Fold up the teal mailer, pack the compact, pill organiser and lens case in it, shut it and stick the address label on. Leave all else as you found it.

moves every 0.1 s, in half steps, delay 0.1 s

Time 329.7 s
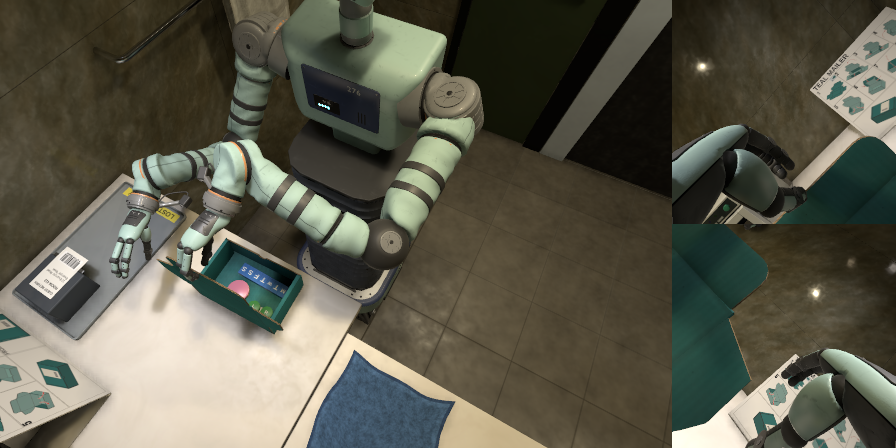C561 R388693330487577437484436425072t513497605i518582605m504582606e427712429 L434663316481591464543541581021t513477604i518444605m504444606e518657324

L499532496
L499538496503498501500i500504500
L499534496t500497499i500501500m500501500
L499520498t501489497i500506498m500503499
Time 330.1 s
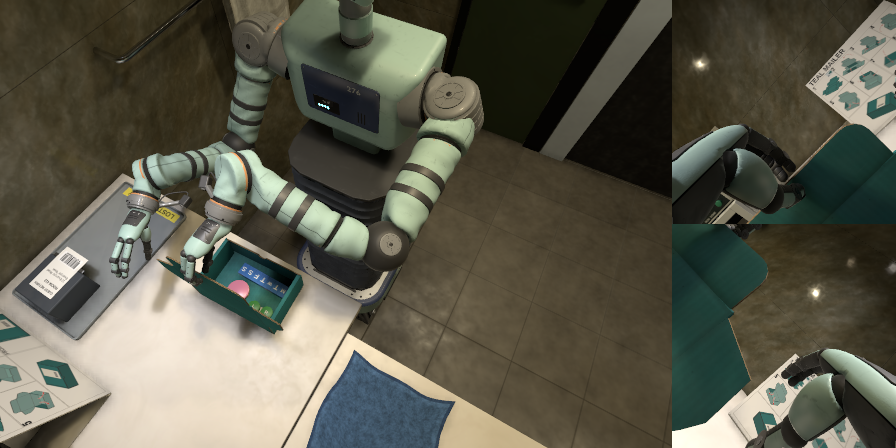C561 R388693330487577437484436425072t513497605i518582605m504582606e427712429 L433670315481591464542540581013t513473604i518448605m504448605e518660324

Lt500499500i500501500m500501500
Lt500493498i500505499m500502499
Lt501490497i500507498m500504499
Lt502483493i499512496m500506498
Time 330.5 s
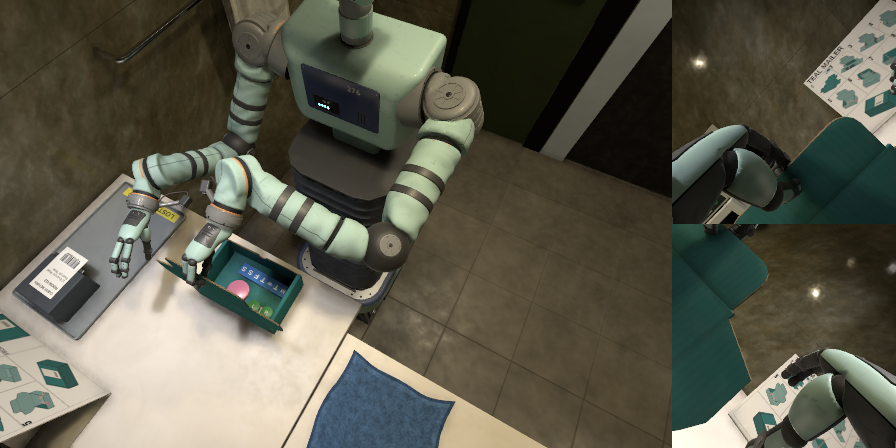C561 R388693330487577437484436425072t513497605i518582605m504582606e427712429 L432672315481592464542540581004t513467603i518452604m504450604e519662324

Lt502482491i499512494m500507497
hold
Lt502483492i500513494m500507497
hold
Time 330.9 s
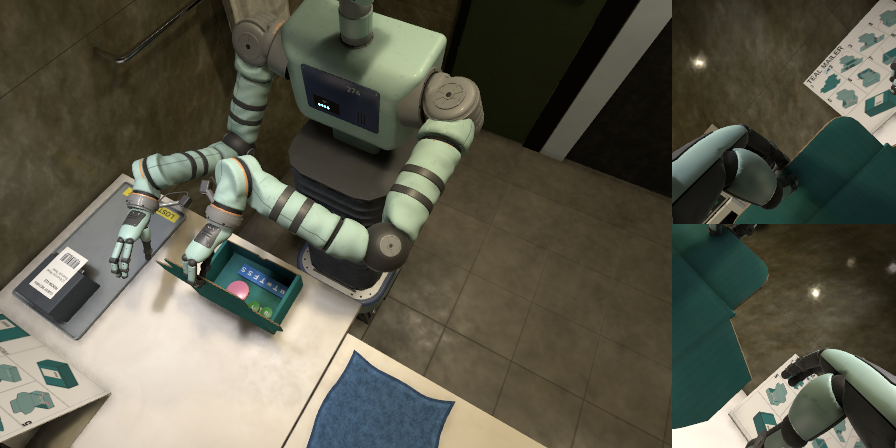C561 R388693330487577437484436425072t513497605i518582605m504582606e427712429 L432672314481592464542540581000t513463602i517453603m503453604e519662324

Lm501507497
Lt502482491i498514494m501507497
hold
hold
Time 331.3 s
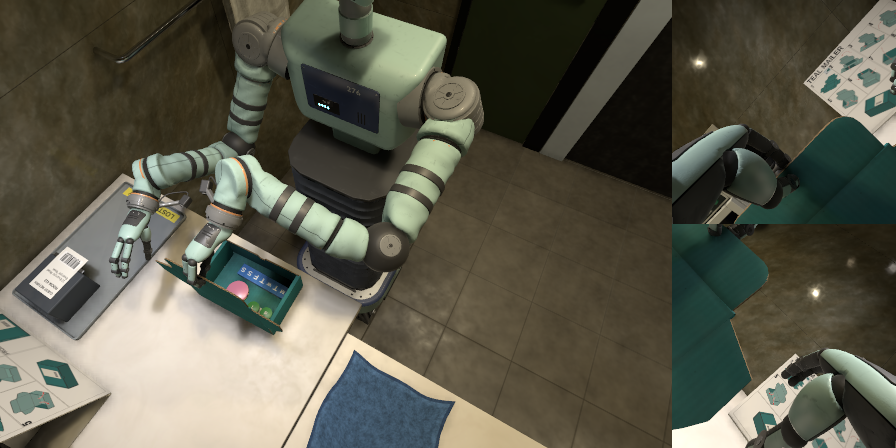C561 R388693330487577437484436425072t513497605i518582605m504582606e427712429 L432672314481592464542540581000t513464602i517454604m503453604e519662324

L504496505496500501500
L510498515486500508500
L516502526473500514500e510516498
L518504530468500517500e511518500
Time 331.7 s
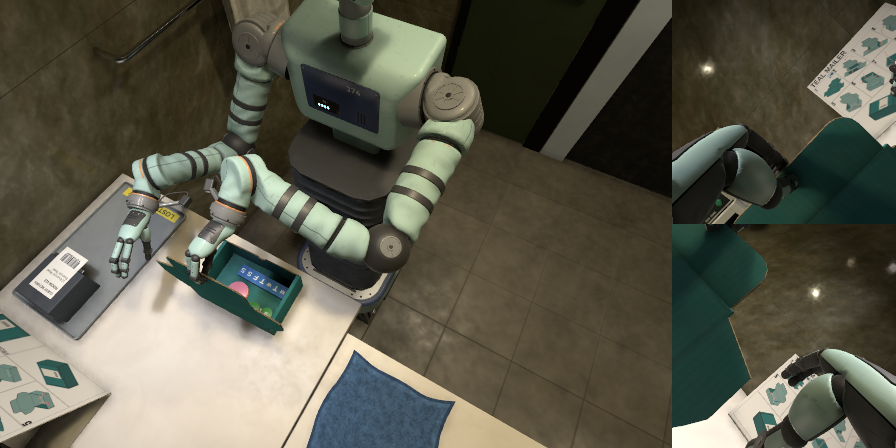C561 R388693330487577437484436425072t513497605i518582605m504582606e427712429 L433672316478588457540548578000t512464602i515454604m503453604e519663324

L517506528468500517500e510522503
L514508527468500517500e508520503
L514510525470498516500e504520505
L513512523470498516500
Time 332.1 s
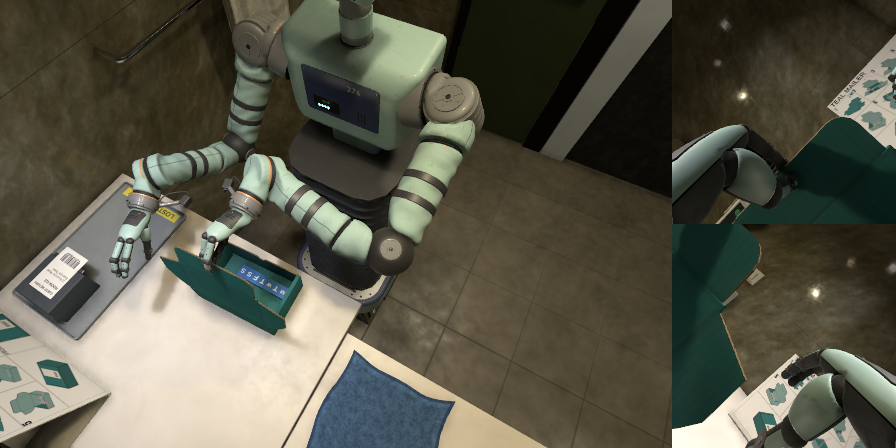C561 R388693330487577437484436425072t513497605i518582605m504582606e427712429 L436673322468571437532570563000t512463602i515453604m503453604e521667325

L512516521470500516500t503484492i502515493m501508496
L512518519470500516500
L511522517470500516500
L511528517470500516500t502486493i500517492m500510495
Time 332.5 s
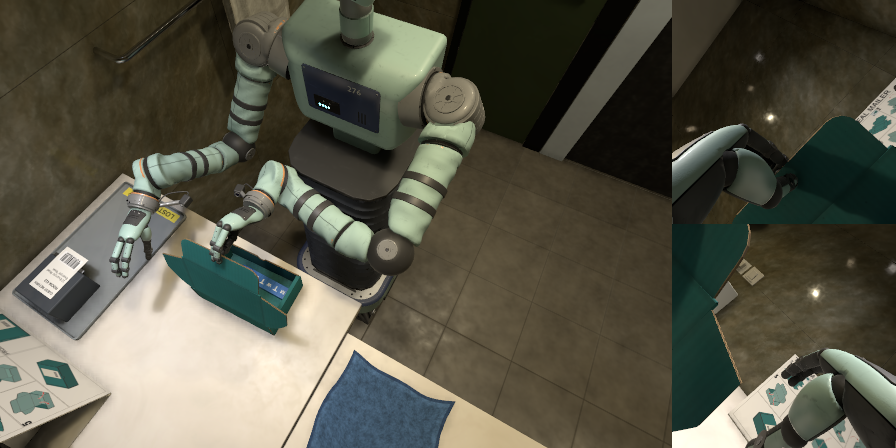C561 R388693330487577437484436425072t513497605i518582605m504582606e427712429 L439675326460550423522587544000t513462601i516452605m504452605e522672327

L512536519471500513500e499522513
L508544516481500507500t501488495e499522515
L504544511493500503500i494516493e499524515
L502528506
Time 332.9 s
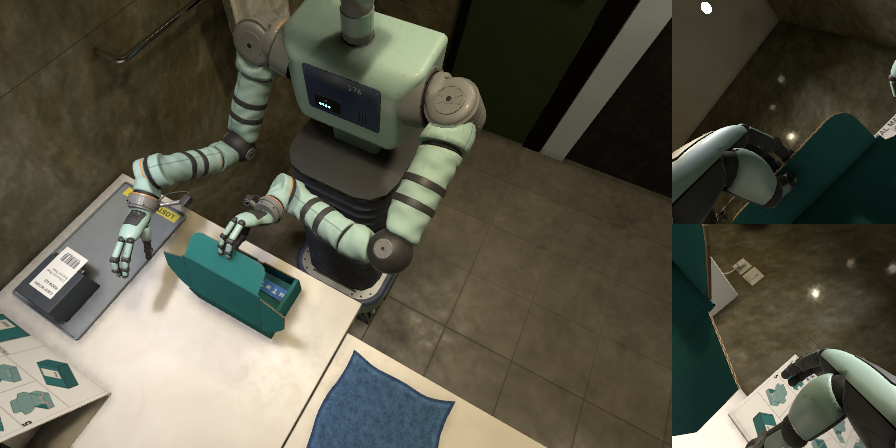C561 R388693330487577437484436425072t513497605i518582605m504582606e427712428 L441682331456531416514595528000t514462601i524453604m504452605e523678329

L498512501t502485493
hold
Lt503483491
L500504500t502487494i494510495m500506497
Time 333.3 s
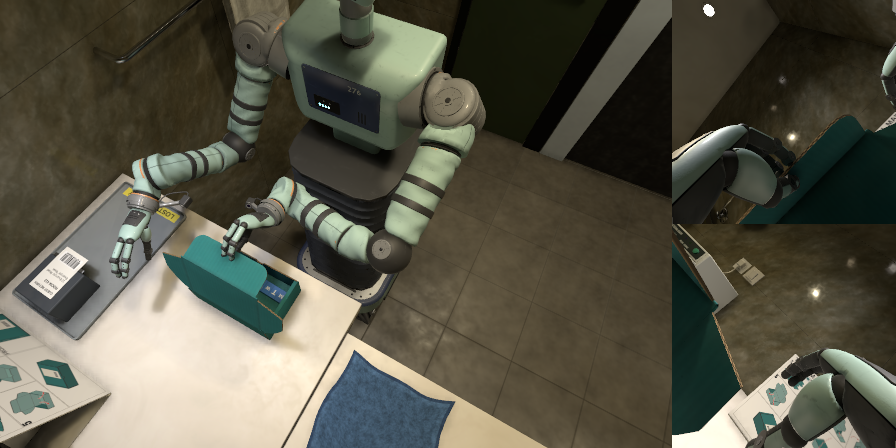C561 R388693330487577437484436425072t513497605i518582605m504582606e427712428 L441684331456531416513595528000t514464602i523454604m504453604e523680330

L498510501t500495498i498503499m500502499
L499516503t500501500i501500500m500499500
L499520503503500497500t500502501i502500500
L499520503t500502500i501499499m500499499
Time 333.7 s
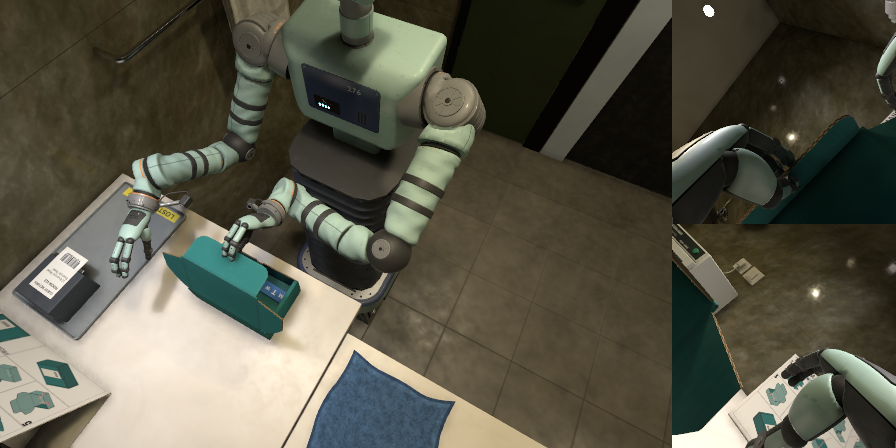C561 R388693330487577437484436425072t513497605i518582605m504582606e427712429 L441686332456531416514595528001t513465602i523452605m504451605e523681331

L498520501505500496500t500502500i501499499m500499499e505518509
L499522498509500495500t500506501i500496500m500496500
L499522496514500492500t500507501i497496500m500496500
L497522493516498492500t500507501i494496500m500497500
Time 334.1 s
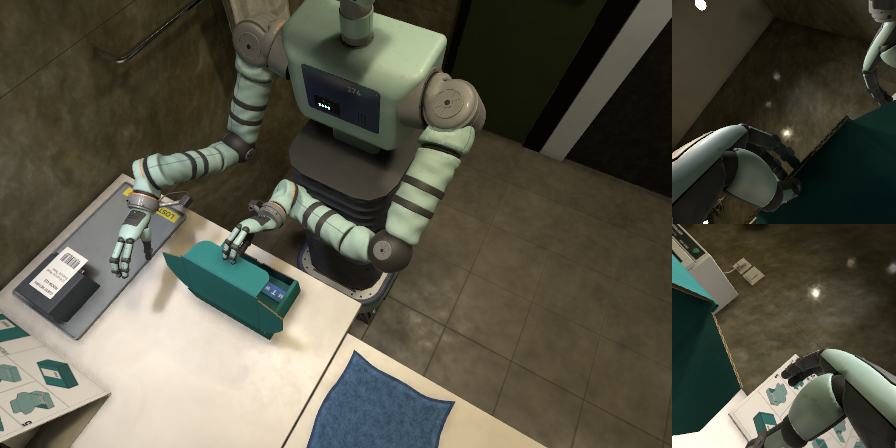C561 R388693330487577437484436425072t513497605i518582605m504582606e427712428 L441691332457536417516593532010t513469603i524447605m504446605e524684333

L495522487518498491500t500505501i493499500
L498518490520500490500t500506501i495498500m500499500
L525502521517502489500t500510501i495492500m500494500
L556486545512502491500t500505500i497496499m500498499e533524502
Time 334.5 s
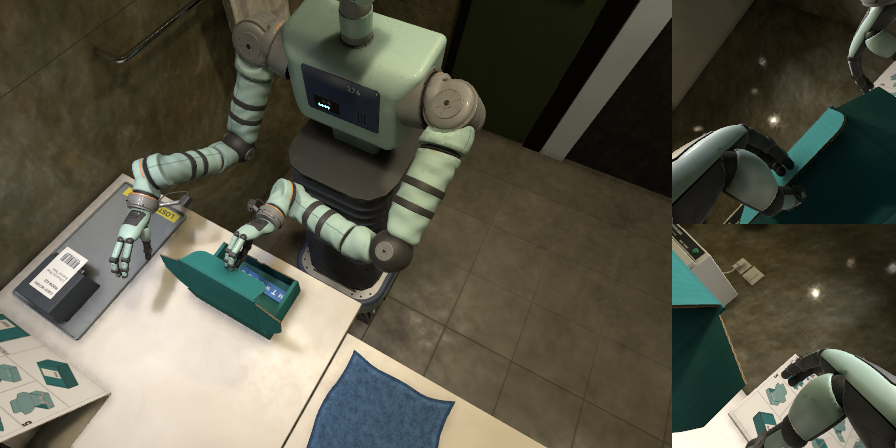C561 R388693330487577437484436425072t513497605i518582605m504582606e427712428 L441695331460549423522587544023t513476604i517442605m504440606e525685333

L578478520511506494500t500508500i500494500m500495499e559506480
L587480480512510493500t500511500i502491500m500492499e584476451
L591484453514514491500t500515500i503487500m500487500e602446436
L592484439515516490500t500517500i502484500m500485500e616420433
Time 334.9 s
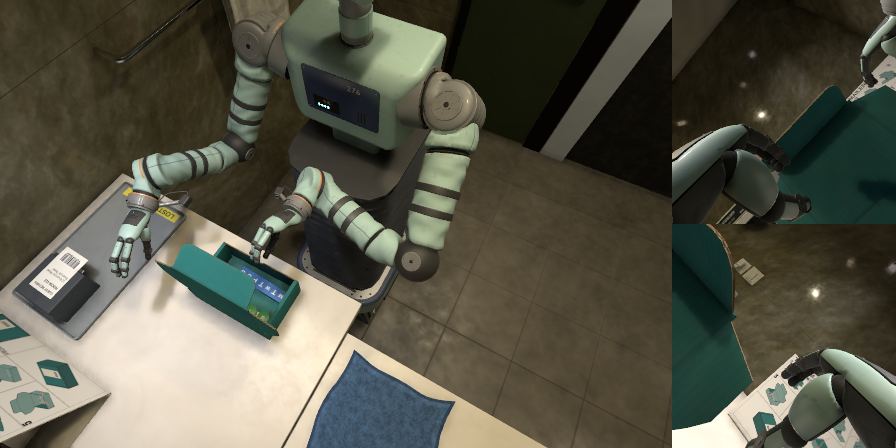C561 R388693330487577437484436425072t513497605i518582605m504582606e427712429 L457692333458558430530581550043t513487605i516433605m504432605e537685328

L589484436515516490500t500513500m500489500e620398444
L580486435514514491500e615384460
L551492427511512489500e590386477
L520498418510510492500i500499500e558404489
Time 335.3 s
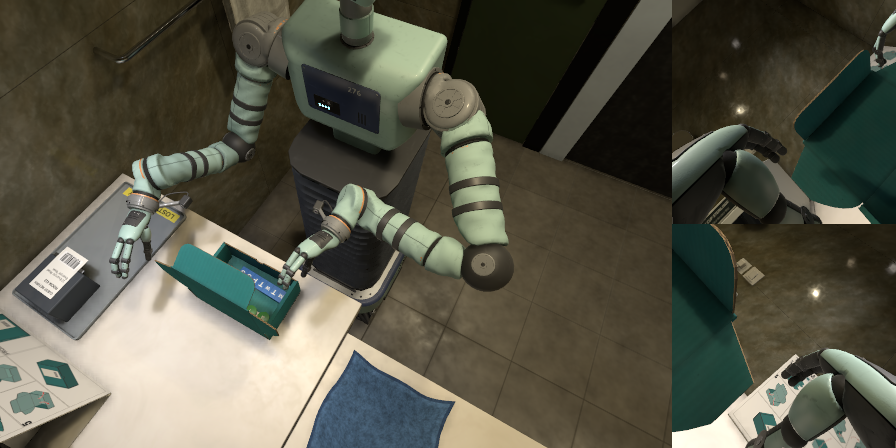C561 R388693330487577437484436425072t513497605i518582605m504582606e427712429 L475690318454568443542573553071t512503605i518419605m504419605e563664316

L491502407510508492500e528426494
L471506402508506493500e502450495
L464508400508506493500e485462495
L467508408508506493500e476470494
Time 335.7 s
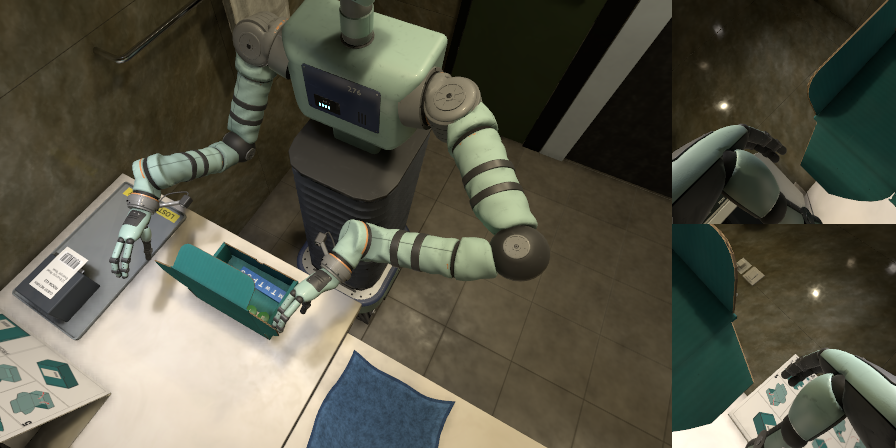C561 R388693330487577437484436425072t513497605i518582605m504582606e427712429 L473692297455574450549567555072t513503605i518418605m504419605e571647314

L481502445
L494498485
hold
hold
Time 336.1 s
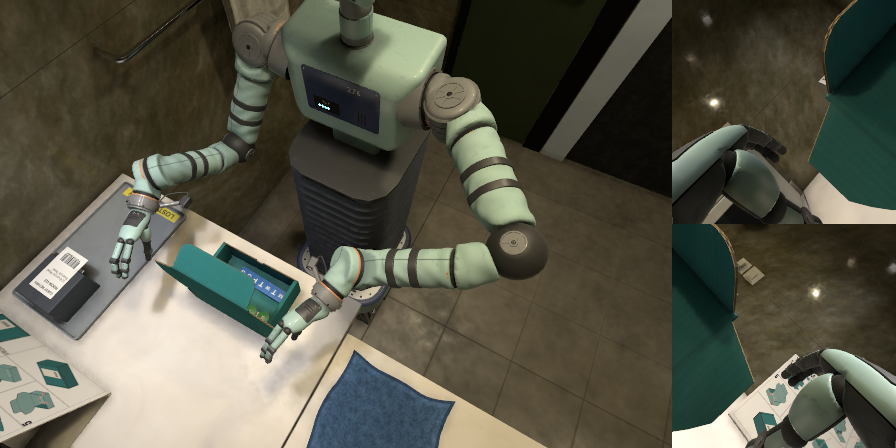C561 R388693330487577437484436425072t513497605i518582605m504582606e427712429 L469693287456577453552564556072t513503605i518418605m504419605e568643313

hold
hold
L499498503
L498498505
hold
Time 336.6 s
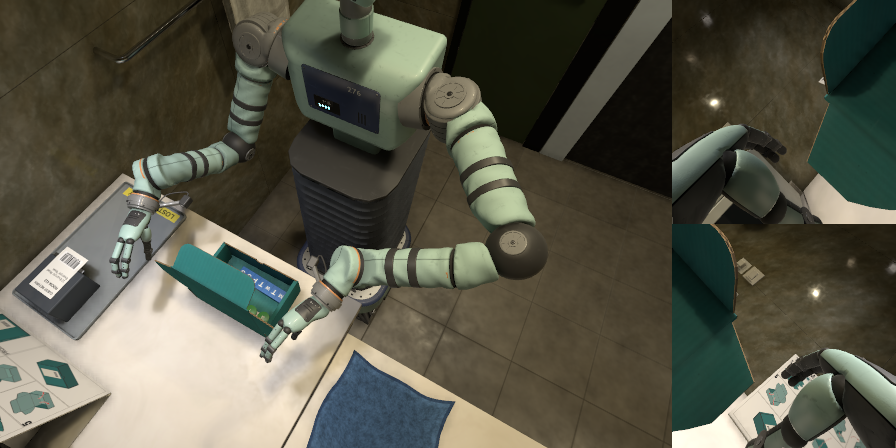C561 R388693330487577437484436425072t513497605i518582605m504582606e427712429 L469693287456577453552564556072t513503605i518418605m504419605e568643313

hold
hold
R510496488e495496493 L483496496500502500500
R518496474500502500500e490492491 L467496491500504500500
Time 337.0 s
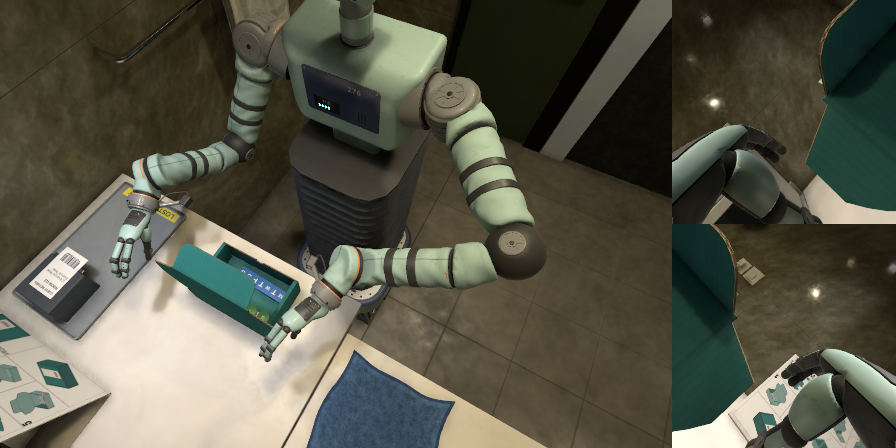C561 R388693330487577437484436425072t513497605i518582605m504582606e427712429 L468693288456577453552564556072t513503605i518418605m504419605e568644313

R518498469e488490490 L462496489500504500500
R519498471500502500500e488492490 L465496492500504500500
R520496484e492496497 L478496504
R521496499e496500506 L490496514
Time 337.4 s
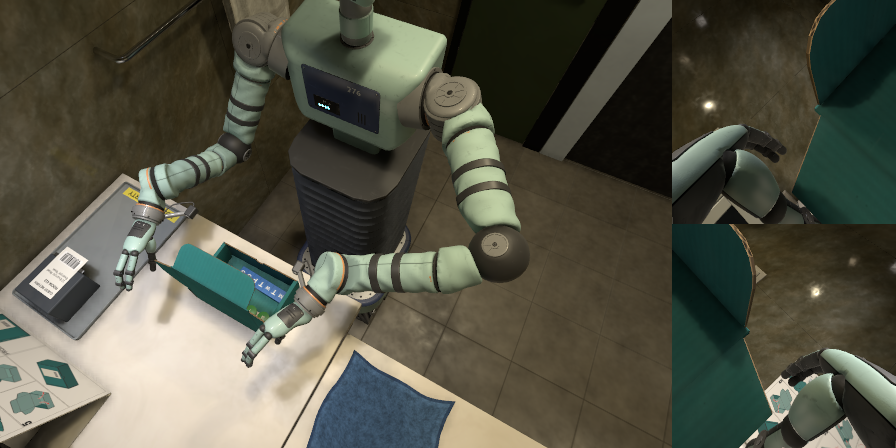C561 R392693323486577438483436425072t513497605i518582605m504582606e424711427 L460693285455577455554564555072t513503605i518418605m504419605e561644313

R521496509498500501500e496502512 L498496522
R521496516t502500500e499506515 L502498527
R526498524t505500500e509510518 L505498536t505499500
R533500530499500498500t507501500 L506498545t507499500
